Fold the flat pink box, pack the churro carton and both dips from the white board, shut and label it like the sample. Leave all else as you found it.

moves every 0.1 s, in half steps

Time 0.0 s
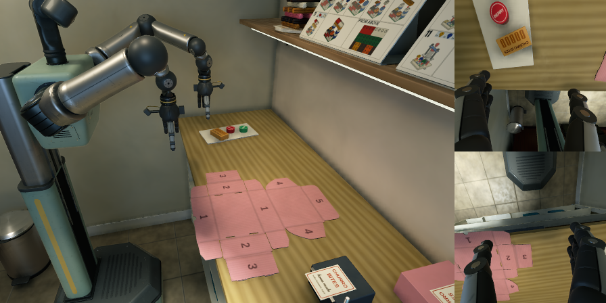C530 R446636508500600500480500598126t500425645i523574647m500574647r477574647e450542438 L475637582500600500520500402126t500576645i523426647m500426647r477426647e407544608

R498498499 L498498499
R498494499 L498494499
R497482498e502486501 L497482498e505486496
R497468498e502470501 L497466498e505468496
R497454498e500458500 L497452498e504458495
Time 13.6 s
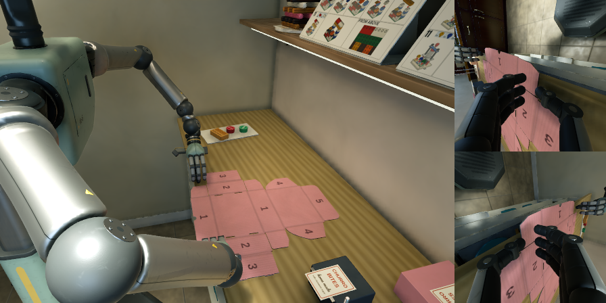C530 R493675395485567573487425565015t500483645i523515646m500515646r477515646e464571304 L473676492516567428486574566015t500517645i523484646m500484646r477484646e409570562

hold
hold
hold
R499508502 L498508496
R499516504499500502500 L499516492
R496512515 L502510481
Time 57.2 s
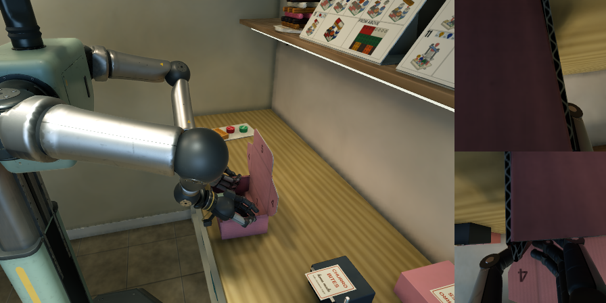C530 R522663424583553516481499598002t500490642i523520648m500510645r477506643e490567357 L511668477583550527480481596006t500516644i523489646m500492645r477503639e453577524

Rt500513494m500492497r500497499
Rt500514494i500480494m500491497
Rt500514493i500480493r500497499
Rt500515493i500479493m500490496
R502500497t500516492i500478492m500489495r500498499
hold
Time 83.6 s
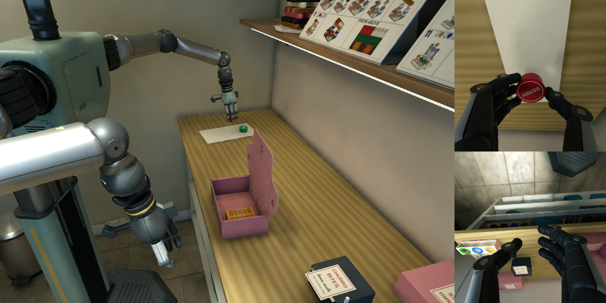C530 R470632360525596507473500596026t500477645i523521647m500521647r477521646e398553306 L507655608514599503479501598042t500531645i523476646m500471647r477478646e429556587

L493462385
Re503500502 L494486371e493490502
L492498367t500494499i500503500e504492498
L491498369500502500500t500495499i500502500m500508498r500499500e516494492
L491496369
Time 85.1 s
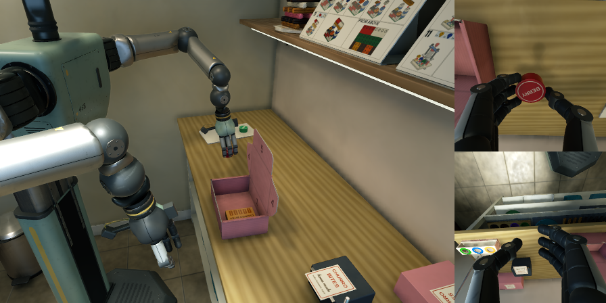C530 R470632359525596507473500596026t500477645i523521647m500521647r477521646e398554306 L504651504514599503480500598042t500531645i523477646m500471647r477479646e460552561

L529504375
L530504377
L530504377
L532504375
L529502385e528510383
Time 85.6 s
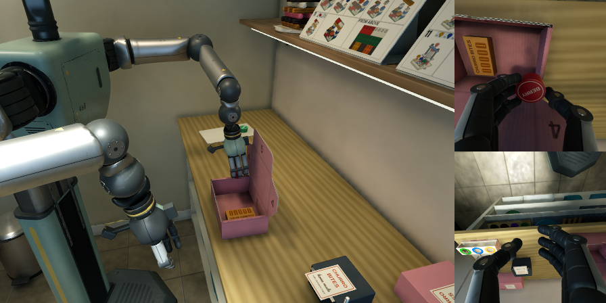C530 R470632359525596507473500596026t500477645i523521647m500521647r477521646e398554306 L511653473513599503480500598042t500531645i523477646m500471647r477479646e475555530

L516500431e515500428
L503498480
L499496504
hold
hold
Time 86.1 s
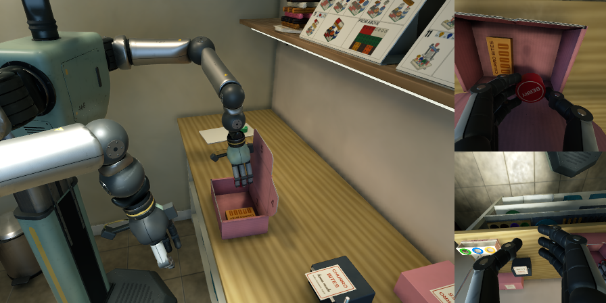C530 R470632359525596507473500596026t500477645i523521647m500521647r477521646e398553306 L514653460514599503480500598042t500531645i523477646m500471647r477479646e477555521

hold
L500498500
L500500503
hold
hold
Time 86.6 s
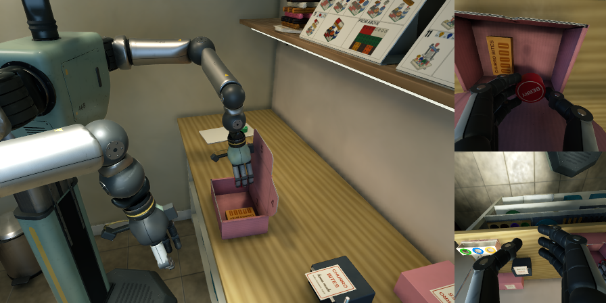C530 R470632359525596507473500596026t500477645i523521647m500521647r477521646e398553306 L515653460514599503480500598042t500531645i523477646m500471647r477479646e477555521

hold
hold
L496542502
L496586502
L496606505
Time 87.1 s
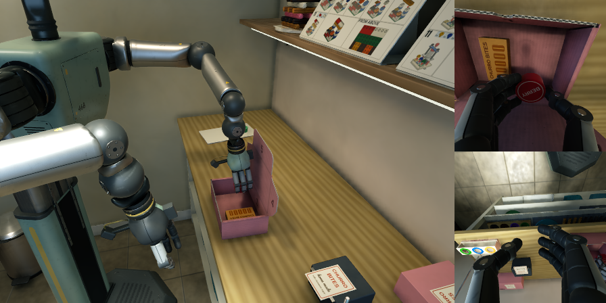C530 R470632359525596507473500596026t500477645i523521647m500521647r477521646e398553306 L515662460514599503480500598042t500531645i523477646m500471647r477479646e477561520

L498598503
L498564503
L496530502
L497508500
hold
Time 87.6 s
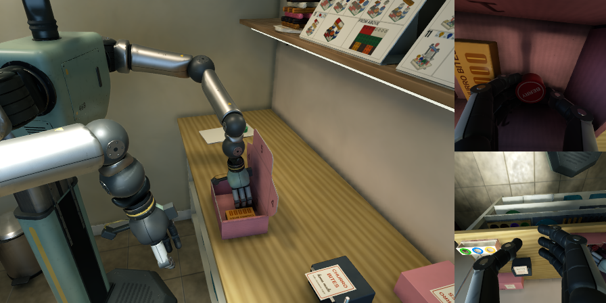C530 R470632359525596507473500596026t500477645i523521647m500521647r477521646e398553306 L515678460514599503480500598042t500531645i523477646m500472647r477479646e476570517

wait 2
Lt500496499i500502500m500505499
L498498503t500500501i500500501m500500501
Lt500501500i500499500m500499500r500499500
L498496503
Lt500501499i500499499m500499499r500498500
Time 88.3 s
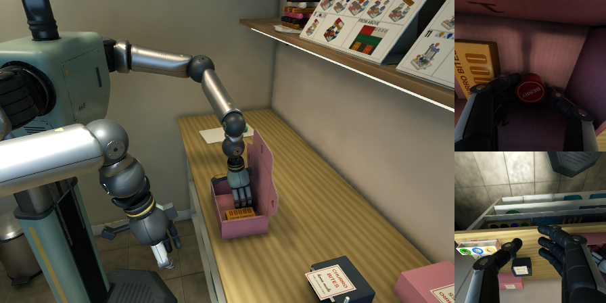C530 R470632359525596507473500596026t500477645i523521647m500521647r477521646e398553306 L515678460514599503480500598046t500533645i523476646m500470647r477478646e476570517

L499486502t500501500i500498500r500498500e502486497
L499442502t500505500i500494500m500495500r500494500
L495398504t500508500i500488501m500492500r500487501
L491384521t500511500i500486501m500490500r500484501
L486398547500498500500t500512500i500485501m500489500r500484501
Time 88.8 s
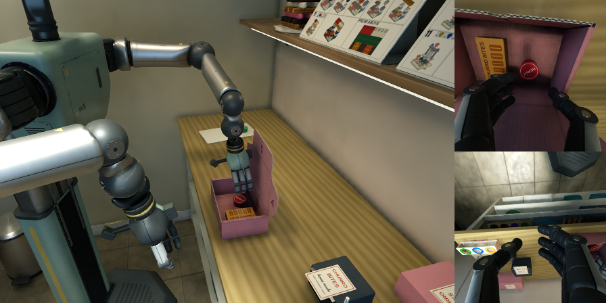C530 R470632359525596508473500596026t500477645i523521647m500521647r477521646e398554306 L514657463514599502480500598063t500542645i523463647m500461647r477464647e477559523

L479436582501494498500t500512500i500487500m500489500r500486500e483458578
L471472609501492498500t500508500i500491500r500490500e472476598
L468494619501492498500t500504500e463486603
L467498621501492498500t500501500
L467500621501492498500
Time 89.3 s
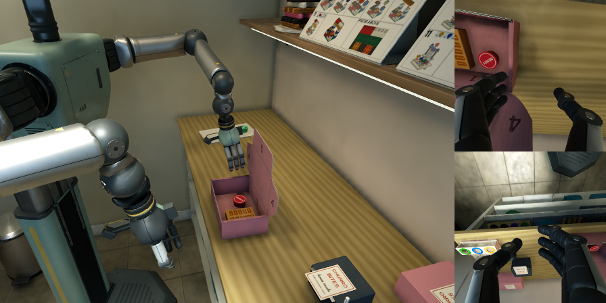C530 R470632359525596507473500596026t500477645i523521647m500521647r477521646e398554306 L507651489516599504474500596080t500550645i523453647m500452647r477452647e468552549

L469498621501492498500
L479500621501492498500
L490500624501492498500e434498578
L505500623501492498500e437494565
L517500622501492498500
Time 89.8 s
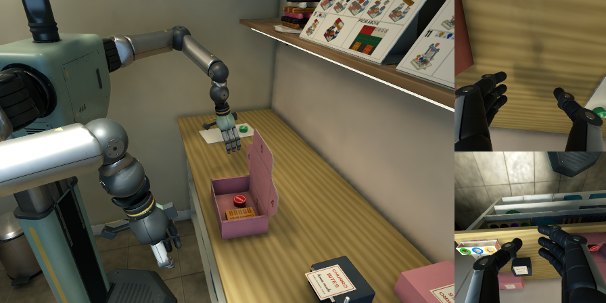C530 R470632359525596507473500596026t500477645i523521647m500521647r477521646e398554306 L505652526518598506466500594080t500550645i523452647m500452647r477452647e450552573

L522500618501492498500
L522498618501492498500
L522500621502492497500e458504531
L522500621502492497500e467502523
L522500618501492498500e475500516
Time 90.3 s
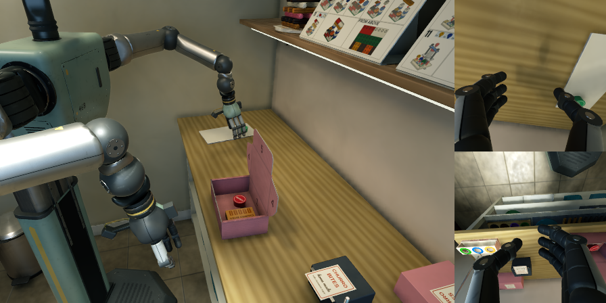C530 R470632359525596507473500596026t500477645i523521647m500521647r477521646e398554306 L511652559519598508459500591080t500550645i523452647m500452647r477452647e437553583

L522500621501492498500e480504512
L522498618501492496500e487502507
L522498618501492496500
L522498621502492497500
L522500621502492497500
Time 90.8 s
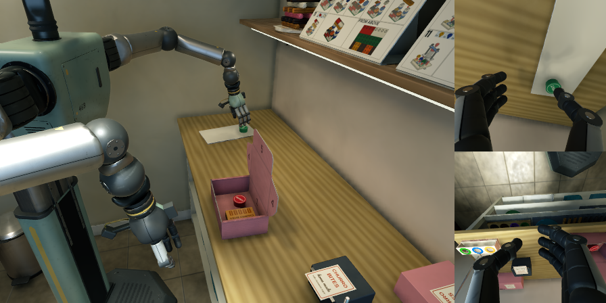C530 R470632359525596507473500596026t500477645i523521647m500521647r477521646e398554306 L518652592520597510453501588080t500550645i523452647m500452647r477452647e434554585

L521500616502492497500
L520508612501492498500
L517538592501494498500
L512566560502496497500
L504550531
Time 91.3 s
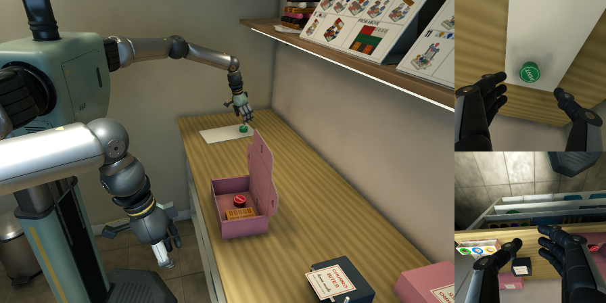C530 R470632360525597507473500596026t500477645i523521647m500521647r477521646e398554306 L523662616521597512448501586080t500550645i523452647m500452647r477452647e444562578

L499516507
hold
hold
hold
L498498499
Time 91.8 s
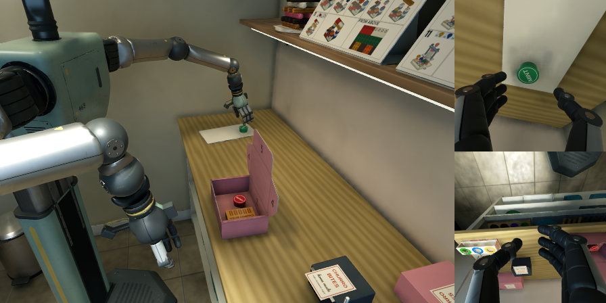C530 R470632359525596507473500596026t500477645i523521647m500521647r477521646e398554306 L523662616521597512448501585080t500550645i523452647m500452647r477452647e445564577

hold
L497498498
hold
hold
hold
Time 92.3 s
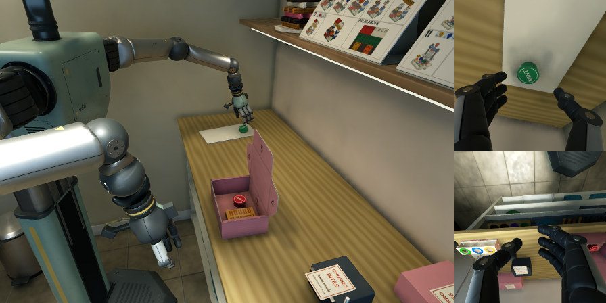C530 R470632360525596507473500596026t500477645i523521647m500521647r477521646e398554306 L523662616521597512448501585080t500550645i523452647m500452647r477452647e444563577

hold
L505532496502500501500t500495500i500503500m500503500r500503500
L511562493t500492500i500507500m500507500r500507500
L508562493t500489500i500510500m500510500r500510500
L501542498500498500500t500490500i500511500m500511500r500511500e522534472
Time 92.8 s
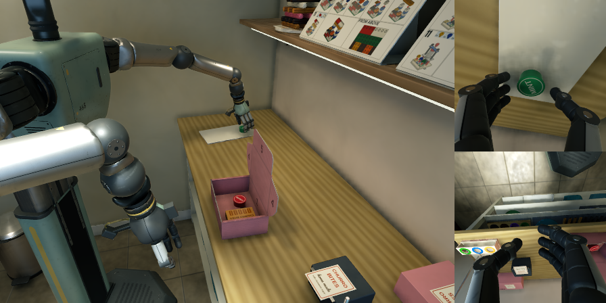C530 R470632359525597507473500596026t500477645i523521647m500521647r477521646e398554306 L526674615520597512448500585065t500542645i523460647m500459647r477459647e450571571

L497520500t500492500i500511500m500511500r500511500
L494504501t500491500i500511500m500512500r500511500
L496498499t500490500i500512500m500512500r500512500
Lt500488500i500505500m500505500r500505500
Lt500501500i500505500m500500499r500505500
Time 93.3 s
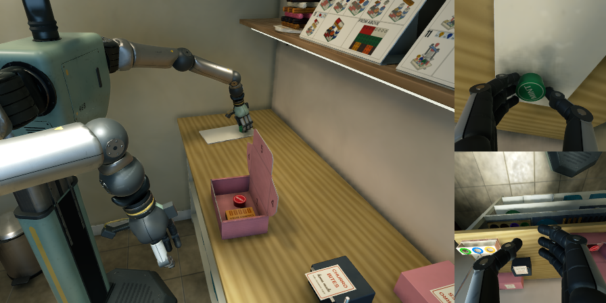C530 R470632359525596507473500596026t500477645i523521647m500521647r477521646e398554306 L525676616521597513447500585045t500532646i523474647m500470647r477473647e451573569

Lt500498499i500501499m500503499r500501499
Lt500496498i500502499m500507498r500502499
Lt500491498i500503499m500508499r500503499
hold
Lm500508499
